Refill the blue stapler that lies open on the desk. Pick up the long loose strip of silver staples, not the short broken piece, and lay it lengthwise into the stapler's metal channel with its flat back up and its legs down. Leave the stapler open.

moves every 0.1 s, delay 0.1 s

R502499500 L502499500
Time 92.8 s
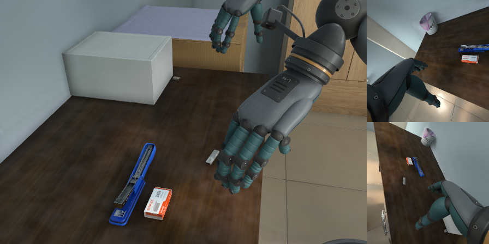C533 R535573453500600500415500447096t515488623i521606624m504606625r487607622l472604602e612514498 L525578347500600500585500553096t515512623i521394624m504394625r487393622l472396602e600557329

hold
Ri501500500r500489501l500498501
Ri502500500m501500500r500458494l502476507
Rm502500500r502437467l506446496
Rm502500500r503451448l507440468
Ri501500500r502479458l505464455
Rl501490466
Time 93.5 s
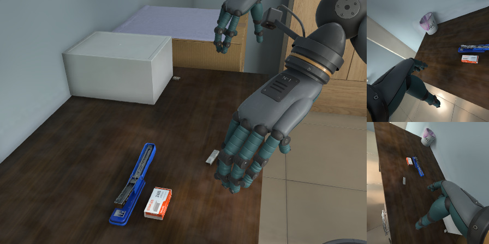C533 R535573453500600500415500447096t515488623i523606624m506606625r490540579l478540585e612514498 L525578347500600500585500553096t515512623i521394624m504394625r487393622l472396602e600557329

Rl500501485 L501500499
Rr500500498
Rr500500498l500501497e496506503
Rr500500498e495517509
R501500500r500500498e494524511
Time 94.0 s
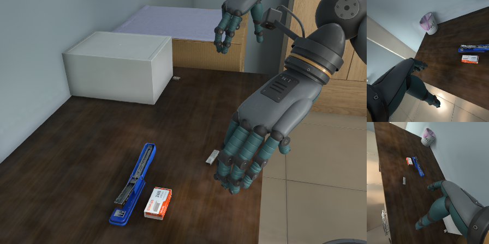C533 R535573453501600500415500447096t515488623i524605624m506606625r490539569l478539560e612517500 L525578347500600500585500553096t515512623i521394624m504394625r487393622l472396602e600557329

Re493525510
Rr500501499l501500500e492525509
Rr500501499e492527509 L502499500
Re491526507
Re491524505
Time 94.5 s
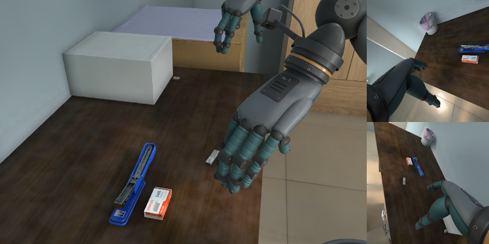C533 R534573453500600500415500447096t515488623i524605624m506606625r490540567l479539560e609531505 L525578347500600500585500553096t515512623i521394624m504394625r487393622l472396602e600557329

Re491523504
Re490524503
Re490523502
Re491519501
hold
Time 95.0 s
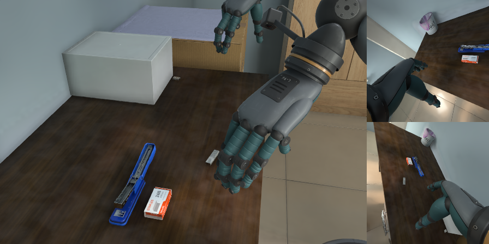C533 R534573453500600500415500447096t515488623i524605624m506606625r490540567l479539560e605544506 L525578347500600500585500553096t515512623i521394624m504394625r487393622l472396602e600557329

hold
hold
R500502493500502500500t500505501i500491501m500494500
R499505485500505500500t500511501i500486501m500489500
R498509477500508501500t500511501i500487500m500488500e481499497
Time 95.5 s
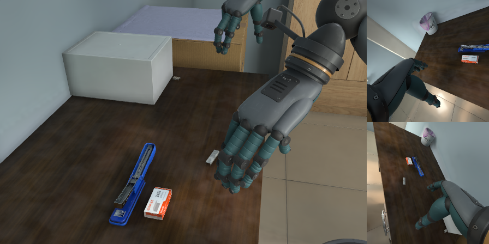C533 R534574451501600500414501449095t515491624i524599625m506603625r490540567l479539560e602543506 L525578347500600500585500553096t515512623i521394624m504394625r487393622l472396602e600557329

R498511471500511501500t500512500i500489500m500488500
R498513467500514500500t500512500i500488500m500488500
R498515465500517500500t500512500i500488500m500488500
R497516467500518500500t500512500i500488500m500488500
R496515468499518501500t500511500i500488500m500488500
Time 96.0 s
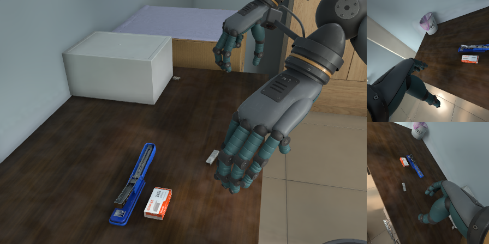C533 R532581435500600501404501473055t515511624i524579625m506582625r490540567l479539560e582543500 L525578347500600500585500553096t515512623i521394624m504394625r487393622l472396602e600557329

R495516470499518501500t500510500i500493500m500488500
R495517472500518500500t500510500i500495500m500495500
R493519474500518500500t500508500i500497500m500495500
R491520475500518500500t500503500m500496500
R489523478500518500500t500502499i500497499m500497499
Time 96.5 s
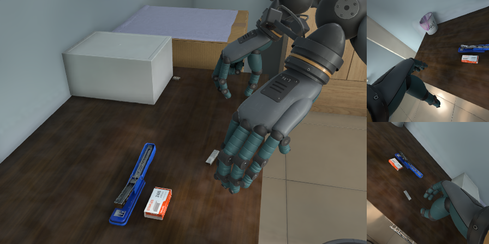C533 R528591419500600500400500506028t515525624i524568625m506569625r490540567l479539560e559550482 L525578347500600500585500553096t515512623i521394624m504394625r487393622l472396602e600557329

R487526481500518501500t501512497i499493498m500494498r500500497l500500498
R484530485500517501500t500502500i500499500m500499500r500500499l500499500
R483533489499517500500t500507499i500498500m500496499r500500498l500500499
R485532495499514500500t499495501i501504501m500502501r500500501l500500501
R488528500500510501500
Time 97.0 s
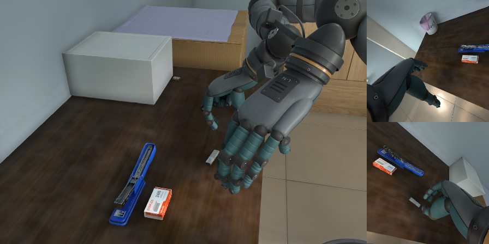C533 R519608411501600500408501538016t515532623i523564625m506564624r490540565l479539559e550559467 L525578347500600500585500553096t515512623i521394624m504394625r487393622l472396602e600557329

R493521502500506501500e498506493
R497514501
R499508501
R501504500
R501501500
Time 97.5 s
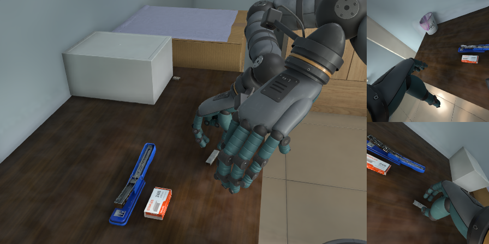C533 R515617411500600500411500545024t515527624i524567625m506566625r490540566l479539559e550561466 L525578347500600500585500553096t515512623i521394624m504394625r487393622l472396602e600557329

hold
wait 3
R502499500
R503499500
hold
R502499500
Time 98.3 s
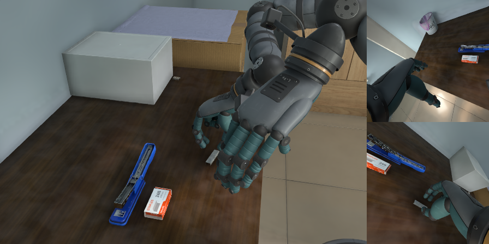C533 R516617411500600500411500545024t515527624i524567625m506566625r490540566l479539559e550561466 L525578347500600500585500553096t515512623i521394624m504394625r487393622l472396602e600557329

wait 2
R501503500
R500508499
R501511499500500499500
R501511499
R501508499
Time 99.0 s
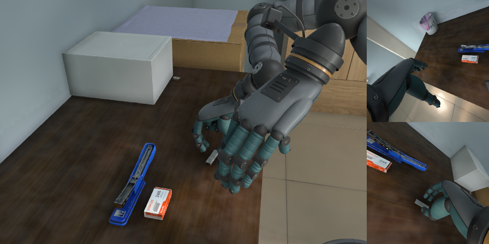C533 R516621411501600500411501545024t515527624i524567625m506566625r490540566l479539559e550563466 L525578347500600500585500553096t515512623i521394624m504394625r487393622l472396602e600557329

R501505499t500502500i500498500m500497500
R501503500t500504500i500495500m500495500
Rm500495500
R501500500t500503500i500495500m500495500
Rt500503500i500495500m500495500
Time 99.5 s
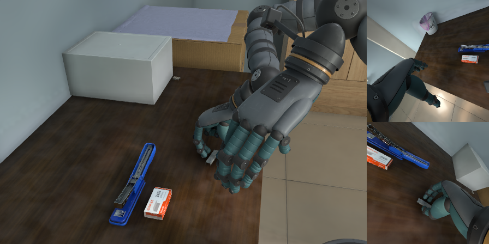C533 R516624411501600500411501545016t515531624i524562625m506561625r490540566l479539559e550564465 L525578347500600500585500553096t515512623i521394624m504394625r487393622l472396602e600557329

Ri500495500m500495500
Rt500503500i500495500m500495500
Rt500503500i500495500m500495500
Rt500503501i500495500m500495500
Rt500504501i499495500
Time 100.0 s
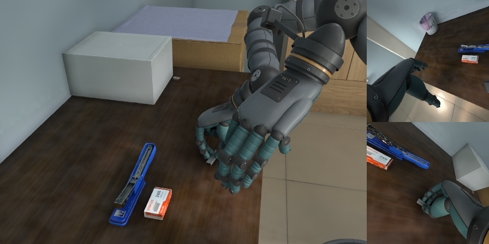C533 R515624411501600500411501545004t515535624i524555626m506554626r490540566l479539559e550564465 L525578347500600500585500553096t515512623i521394624m504394625r487393622l472396602e600557329

Rt500505500m500500499
Rt500506500m500501500
Rt500504498i500497499m500498499
Rt501508497i499496498m500494498r500501498l500500499
Rt502512495i498494498m500492497r500500497l501500497
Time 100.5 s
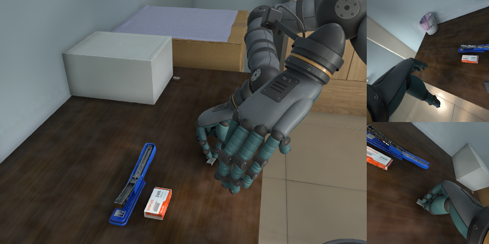C533 R515623411501600500411501545000t515539625i524550625m506553626r490540566l479539559e550564465 L525578347500600500585500553096t515512623i521394624m504394625r487393622l472396602e600557329

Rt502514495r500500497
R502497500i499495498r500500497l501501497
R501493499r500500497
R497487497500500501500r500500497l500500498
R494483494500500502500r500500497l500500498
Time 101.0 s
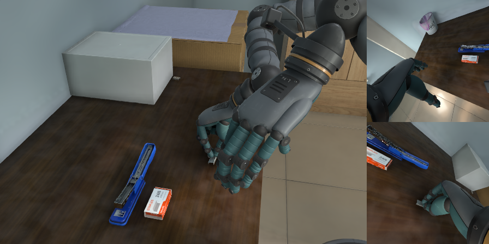C533 R515622411501600500411501545000t514540624i523548625m507553627r490540561l479540555e550563465 L525578347500600500585500553096t515512623i521394624m504394625r487393622l472396602e600557329

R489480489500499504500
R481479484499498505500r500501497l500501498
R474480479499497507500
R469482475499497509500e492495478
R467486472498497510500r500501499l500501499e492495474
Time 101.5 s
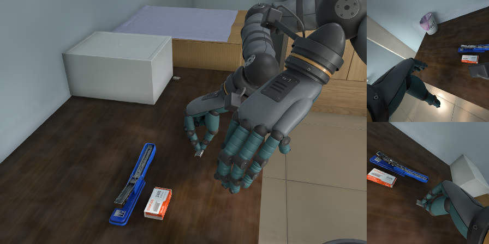C533 R504611403491600499410493542000t514541624i523548625m507552626r490541557l478541552e547560457 L525578347500600500585500553096t515512623i521394624m504394625r487393622l472396602e600557329

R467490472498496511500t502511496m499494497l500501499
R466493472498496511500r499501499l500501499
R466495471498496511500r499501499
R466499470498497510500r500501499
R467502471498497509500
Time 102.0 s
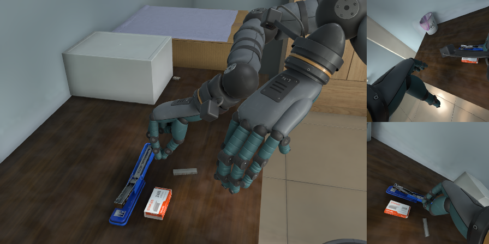C533 R484607387473596494410477537000t515542624i523549625m507550625r490542556l478542551e544561442 L525578347500600500585500553096t515512623i521394624m504394625r487393622l472396602e600557329

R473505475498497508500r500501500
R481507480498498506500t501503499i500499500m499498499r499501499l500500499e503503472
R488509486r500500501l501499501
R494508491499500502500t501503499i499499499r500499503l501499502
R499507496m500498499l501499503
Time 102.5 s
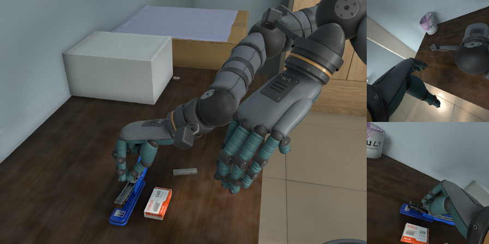C533 R471610375464593491411469534000t515541624i524549625m506550625r490543556l478541551e546563428 L525578347500600500585500553096t515512623i521394624m504394625r487393622l472396602e600557329

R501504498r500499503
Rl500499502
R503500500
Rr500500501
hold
